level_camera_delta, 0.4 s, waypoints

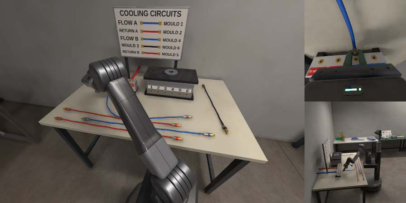R -320 513 759, 8 88 47, -98 0 18, 17. Base. Camera 571, 0 64 77, 100 0 0

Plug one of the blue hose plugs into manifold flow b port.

R504499517500500500483 B500500500
